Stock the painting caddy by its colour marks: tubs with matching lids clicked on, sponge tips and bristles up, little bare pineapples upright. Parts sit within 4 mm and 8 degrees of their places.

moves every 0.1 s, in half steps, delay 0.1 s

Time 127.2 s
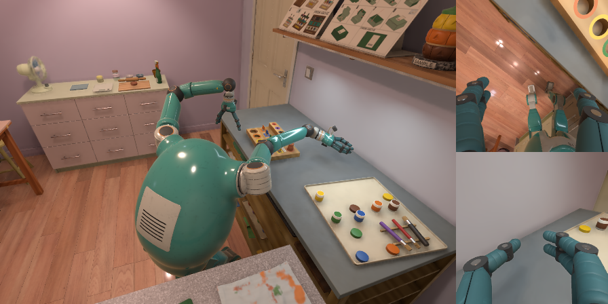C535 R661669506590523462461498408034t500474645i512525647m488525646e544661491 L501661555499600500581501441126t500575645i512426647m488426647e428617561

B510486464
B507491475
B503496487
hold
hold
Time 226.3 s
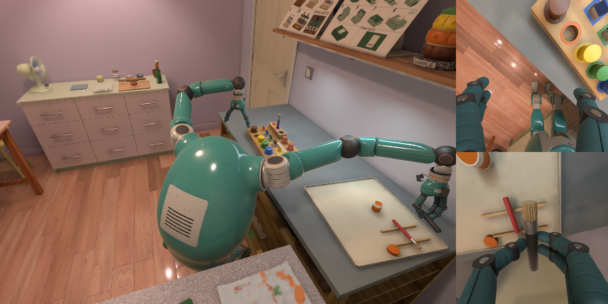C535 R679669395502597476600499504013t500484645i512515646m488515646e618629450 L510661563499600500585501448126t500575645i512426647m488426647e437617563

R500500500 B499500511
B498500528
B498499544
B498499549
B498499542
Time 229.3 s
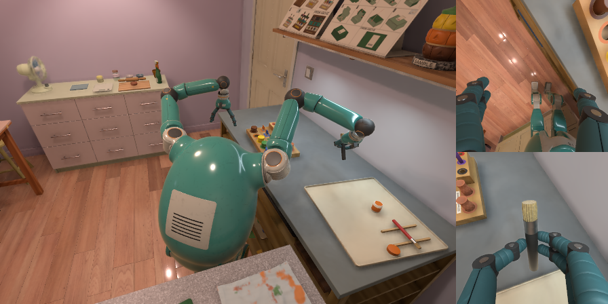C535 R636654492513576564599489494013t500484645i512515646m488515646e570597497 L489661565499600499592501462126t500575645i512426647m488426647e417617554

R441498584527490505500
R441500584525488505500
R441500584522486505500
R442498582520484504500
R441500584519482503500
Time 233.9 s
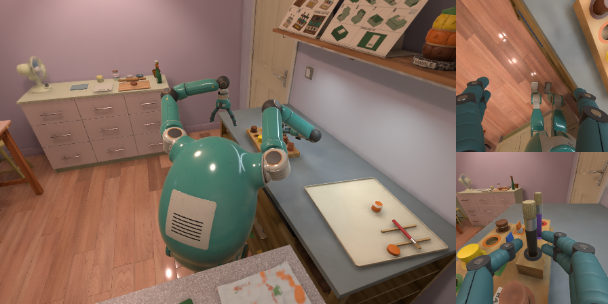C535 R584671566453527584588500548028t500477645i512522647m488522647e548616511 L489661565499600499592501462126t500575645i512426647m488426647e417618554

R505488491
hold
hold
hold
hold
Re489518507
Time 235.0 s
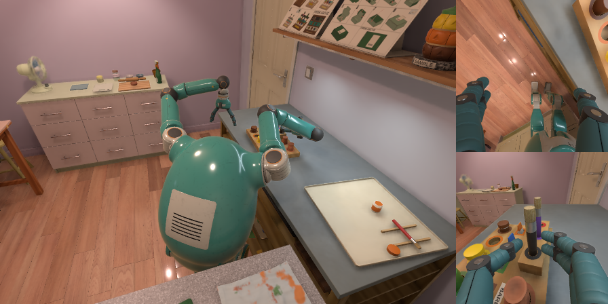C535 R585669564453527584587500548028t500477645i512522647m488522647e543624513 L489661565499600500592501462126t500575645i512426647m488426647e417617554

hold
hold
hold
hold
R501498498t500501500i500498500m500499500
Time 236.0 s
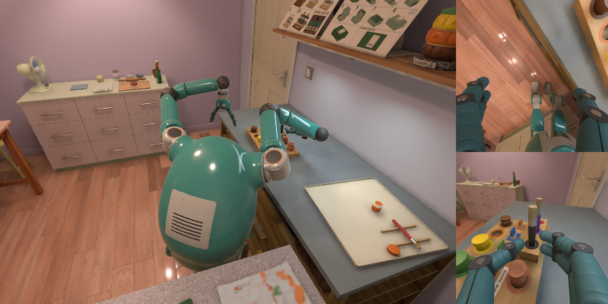C535 R590666555455531584586489551023t500480645i512519647m488520646e546621512 L489661565499600499592501462126t500575645i512426647m488426647e417617554

R542488412504488464500m500499500e557444472
R542492415504486464500t500505499i500496499m500497499e553458474
R540496421503486466500t500501500i500499500m500500501e548472477
R538496423503486466500t500503499i500497499m500497499e546474476
R536496426504484464500t500498501i500501501m500500501e544470472
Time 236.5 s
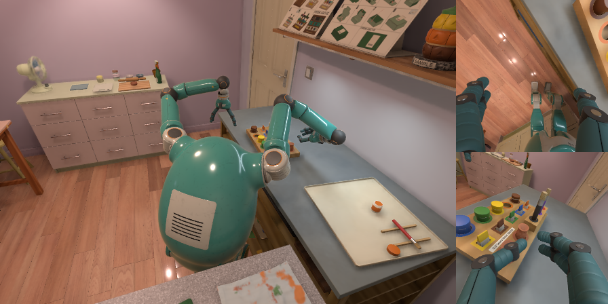C535 R601664531457542580571461559016t500484645i512516646m488517646e560607505 L489661565499600499592501462126t500575645i512426647m488426647e417617554

R536496429503484466500e544464466
R535498430504484467500e545460459
R533498432504484467500i500501500e543458455
R533500432501482467500e539456450
R534498434501482467500e534462453
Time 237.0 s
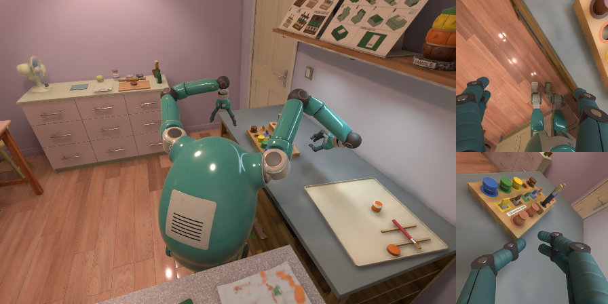C535 R610664511461553575546440566018t500482645i512517647m488517647e573597495 L489661565499600499592501462126t500575645i512426647m488426647e417617554

R532500436501482467500e530482467
R531500437501480467500
R531502437500480469500
R531500437502480470500
R531500437502478470500
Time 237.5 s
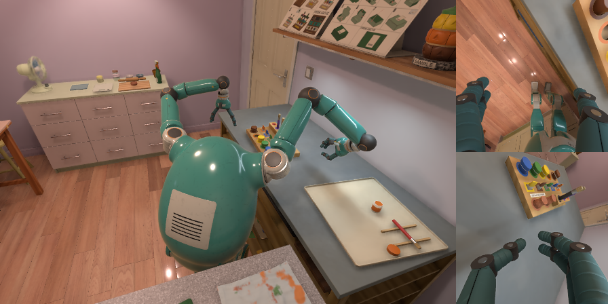C535 R618664495465563570516431570018t500482645i512517647m488517647e581592486 L489661565499600499592501462126t500575645i512426647m488426647e417617554

R530502439502478470500
R530502439499478470500
R530502439499476470500
R530502439500476472500
R530502439500476472500
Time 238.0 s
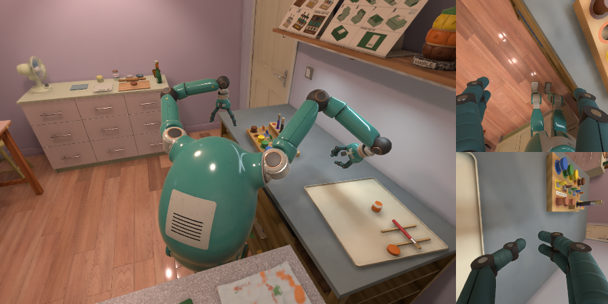C535 R627665476470572562478431569018t500482645i512517647m488517647e588592480 L489661565499600499592501462126t500575645i512426647m488426647e417617554

R530502439499476473500e524496468
R530502439499474473500
R531504437498474475500e525508476
R531504437496474473500e527514481
R530504436496474473500
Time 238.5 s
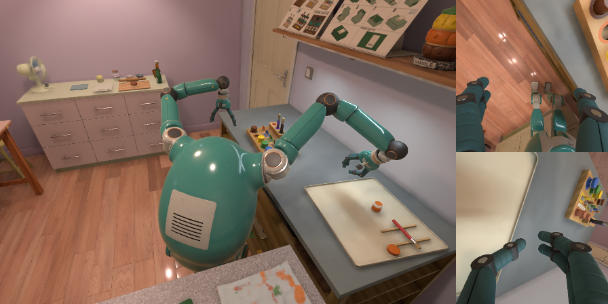C535 R636666458475580554446442561018t500482645i512517647m488517647e596593472 L489661564499600499592501462126t500575645i512426647m488426647e417617554

R530504436498472475500
R530506436496472476500
R532506436496472476500
R534508434495472478500
R533508432495472478500
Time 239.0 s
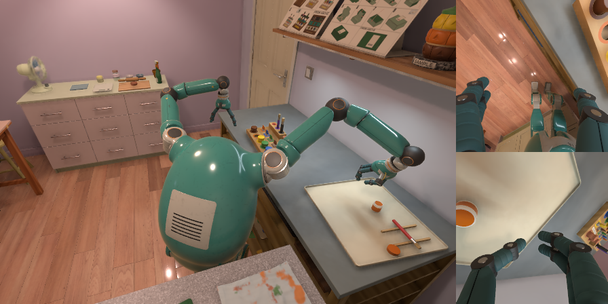C535 R645667440481587546420459544018t500482645i512517647m488517647e602594463 L489661565499600499592501462126t500575645i512426647m488426647e417617554

R533508432495472478500
R533508429495470478500e527522465
R535510427494470479500e530532467
R537512424493470481500e527526458
R538514423493470481500
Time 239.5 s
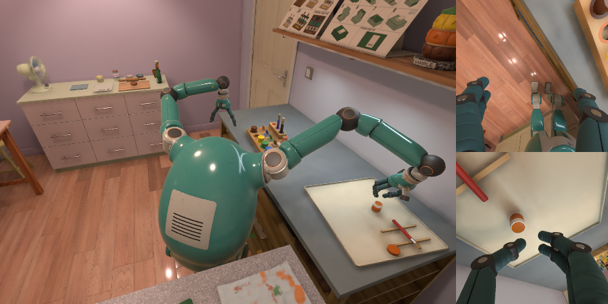C535 R654670420487592536404479520018t500482645i512517647m488517647e610599453 L489661565499600499592501462126t500575645i512426647m488426647e417617554

R538518420493470481500
R541522417493470481500e523534441
R542528415491470482500e524544440
R540534421493472484500e520542439
R529534443495478488500
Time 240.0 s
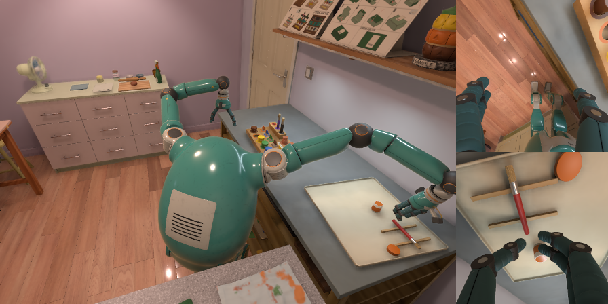C535 R665676397493596527400495492018t500482645i512517647m488517647e617608436 L489661565499600499592501462126t500575645i512426647m488426647e417617554

R515532466496486492500
R506520487497494495500
hold
hold
hold
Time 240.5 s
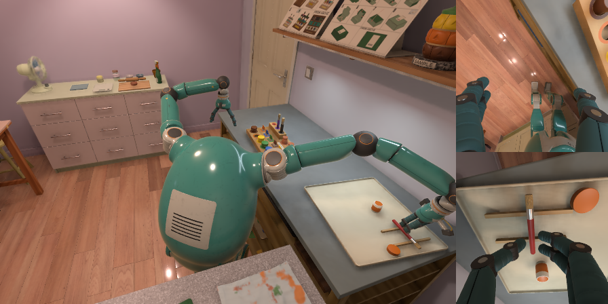C535 R668681390496597524402500483018t500482645i512517647m488517647e618612429 L489661565499600499592501462126t500575645i512426647m488426647e417617554

R502516501
R504530501
R503532500
R500528500
R500524500
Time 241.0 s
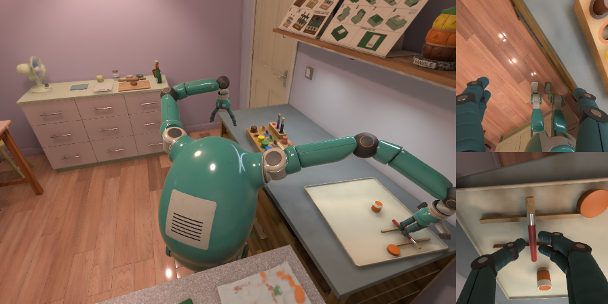C535 R669687390496597524401500483018t500482645i512517647m488517647e619613428 L489661564499600499592501462126t500575645i512426647m488426647e417617554

R500520500
R500512500
hold
hold
R500500500t500504500i500496500m500495500
Rt500505500i500495500
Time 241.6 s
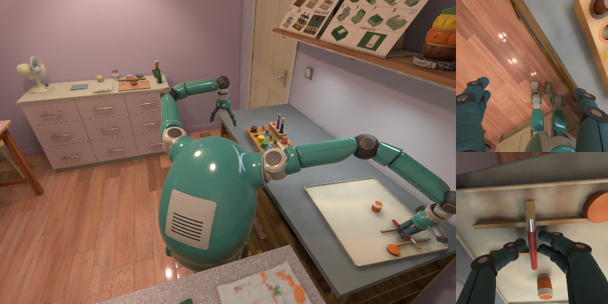C535 R669691391496597524401500483018t500482645i512517647m488517647e619614427 L489661565499600499592501462126t500575645i512426647m488426647e417617554

Rt500505500i500495500m500495500
Rt500505500i500495500m500494500
Rt500499500i500495500m500499500
Rt500503499i500498499m500497499
Rt500506497i500496498m500495498
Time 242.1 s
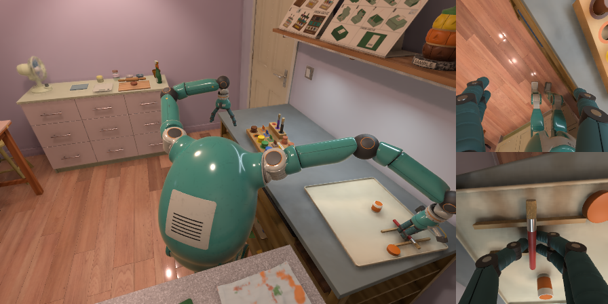C535 R669690390496597524401500483009t500486646i512513647m488513648e619614427 L489661565499600499592501462126t500575645i512426647m488426647e417617554

Rt500511496i500495497m500493497
Rt500510496
R500492500i500494497m500493497
R500480500
R500464500
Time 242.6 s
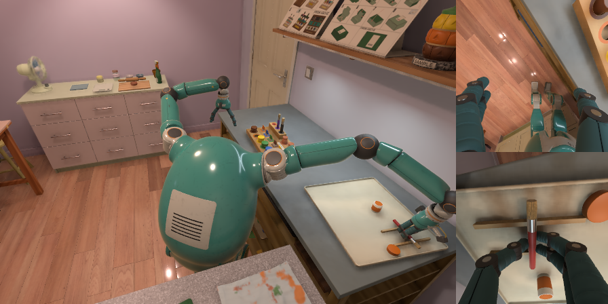C535 R669690390496597524401500483008t500487645i512512646m488512647e619614427 L489661565499600499592501462126t500575645i512426647m488426647e417617554

R500448500
R500432500
R500424500
R500436500502500501500
R500454500
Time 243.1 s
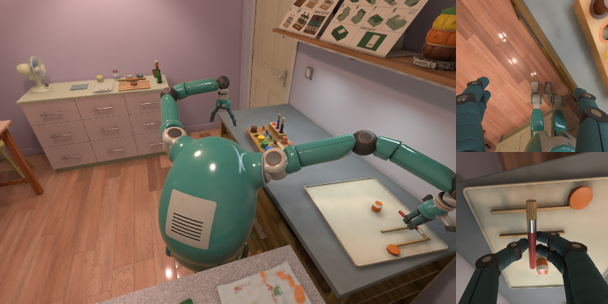C535 R669675390496597523401500483008t500487645i512512646m488512647e618611429 L489661565499600499592501462126t500575645i512426647m488426647e417617554

R500476500
hold
hold
hold
B501501503
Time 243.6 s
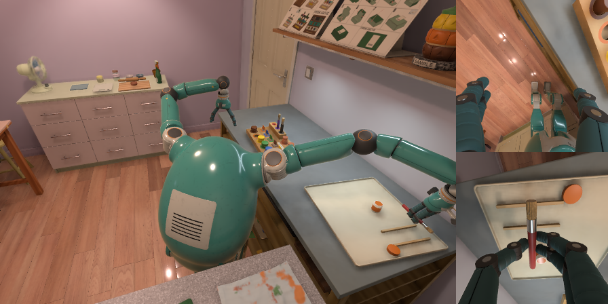C535 R669668391496597524401500483008t500487645i512512646m488512647e618610429 L489661565499600499592501462126t500575645i512426647m488426647e417617554

B504504514
B508509528
B512515542
B516519554
B518522564
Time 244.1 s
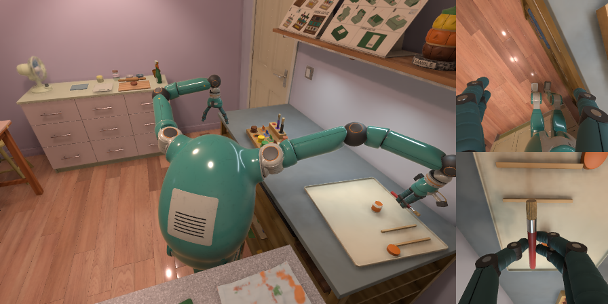C535 R669669415493597524404500473008t500487645i512512646m488512647e616611444 L473661570499600500596501471126t500575645i512426647m488426647e406617553

B520523570
B520524572
B520524571
B518523566
B516520559
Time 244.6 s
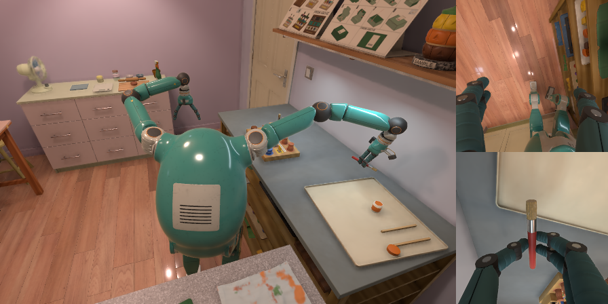C535 R659668480487597521414500449008t500487645i512512646m488512647e600611493 L429661578499600499600501497126t500575645i512426647m488426647e369617544

B514517549
B511512537
B506507523
hold
hold
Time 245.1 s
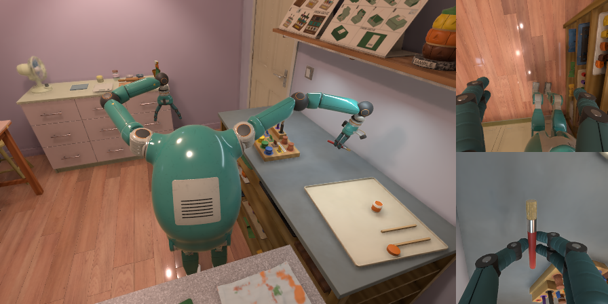C535 R646668514485597518423500437008t500487645i512512646m488512647e583610522 L404661577500600499599500512126t500575645i512426647m488426647e347617532

R503502497
hold
hold
hold
hold
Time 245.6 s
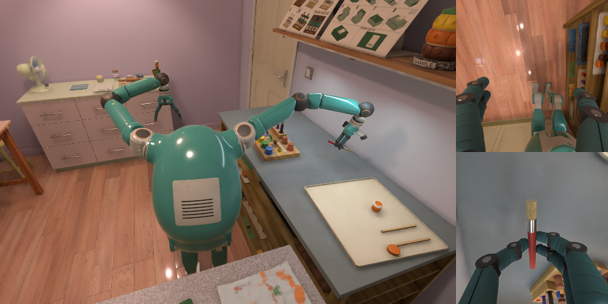C535 R646668513484597519422500437008t500487645i512512646m488512647e583611521 L405661577499600499599501512126t500575645i512426647m488426647e347617532

hold
R499498502
R494482508497500497500i500495499m500492497
R485466518494498492500
R467452540487498487500
R450444557483498483500
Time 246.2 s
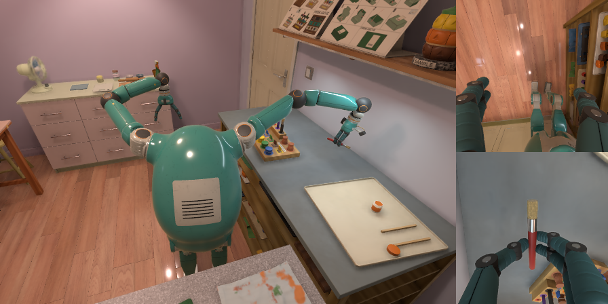C535 R644663515488598516423501437008t500487645i512513647m488512647e580608525 L405661577499600499599501512126t500575645i512426647m488426647e347617532

R440444569479496478500
R436448574478496476500
R435454576476496475500
R433458577475496474500
R433464577474496475500
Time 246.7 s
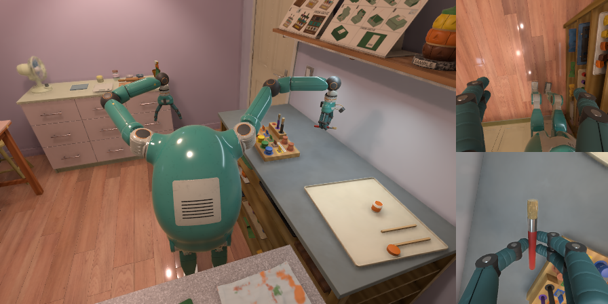C535 R630650533508600498425505434008t500487645i512513647m488512647e553604551 L405661577499600499599501512126t500575645i512426647m488426647e347617532

R435468576474496475500
R439472574472496474500
R439474574472496474500
R436478574474496475500
R436482574474496475500i500493498
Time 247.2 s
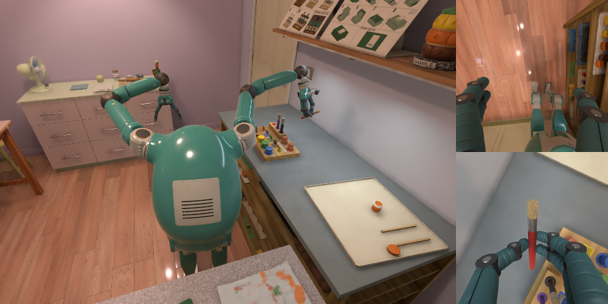C535 R611640555535589472430505429008t500487645i512513647m488512647e524616566 L405661577499600499599501512126t500575645i512426647m488426647e347617532

R437486575474496475500
R437490575474498475500
R435496576471498476500
R435504576471498476500
R433512580472498477500
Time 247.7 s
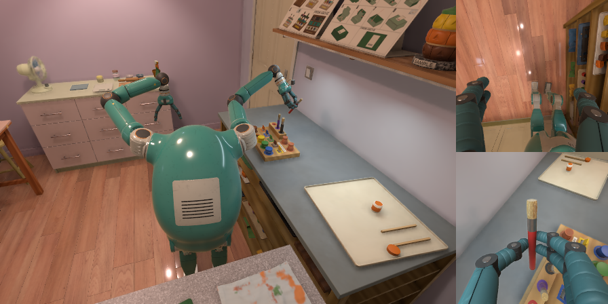C535 R593637575555568452433503426007t500487645i512512647m488512647e507633569 L405661577499600499599501512126t500575645i512426647m488426647e347617532

R433524580472498477500
R436542574474498475500
R442560566477498478500
R457576552478498482500
R471584535480500483500
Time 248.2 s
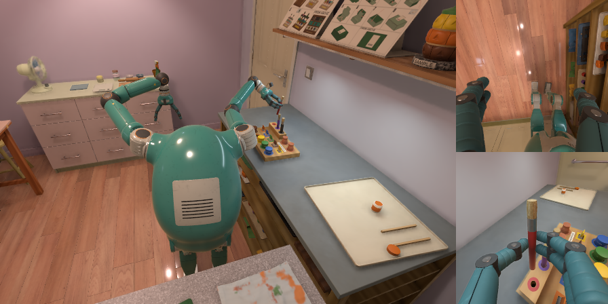C535 R577648595569541440434499425007t500487645i512512647m488512647e502647569 L405661577499600499599501512126t500575645i512426647m488426647e347617532

R485576518486500488500
R494554508491500492500
R499528502
hold
hold
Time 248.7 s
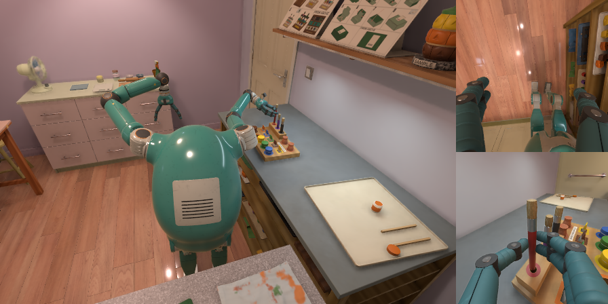C535 R574662599572528436434497425007t500487645i512512647m488512647e505658568 L405661577499600499599501512126t500575645i512426647m488426647e347617532

hold
R497502500496500499500
R497506500494500498500
R499512502496500499500
R500514500
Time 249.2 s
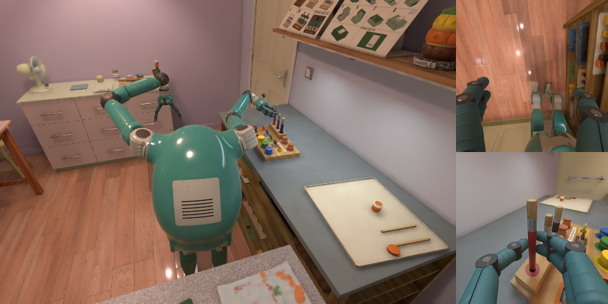C535 R573663599572526436434495425007t500487645i512512647m488512647e505659568 L405661577499600499599501512126t500575645i512426647m488426647e347617532

R500518500
R500520500
R500524500
R500526500
R500526500
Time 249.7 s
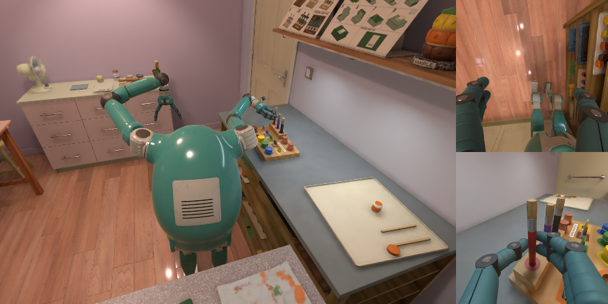C535 R573668599572526435434495425007t500487645i512512647m488512647e506661567 L405661577499600499599501512126t500575645i512426647m488426647e347617532

R500522500
R498514499
hold
R500500500
hold
Rt500506498i500495498m500494498
